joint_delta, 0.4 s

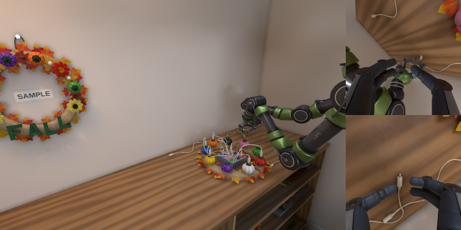R joints -13 49 48 -20 -111 -59, 718 -84 39, 11 25 -96, 39 88 28, 23, tips 0 -21 130, 12 20 131, -12 19 130. L joints -12 21 114 3 -101 -99, 595 10 176, 17 -73 -67, 62 61 -50, 30, tips 0 24 145, 12 -23 147, -12 -23 147. Torso joints 562. Base. Camera -89 1071 630, 81 -50 -31, -53 -85 -3

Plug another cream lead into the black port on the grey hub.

R499522396518563563501t500500500i500500500m500501500 L500500500500500500499t500500500i500500500m500500500 B500500500
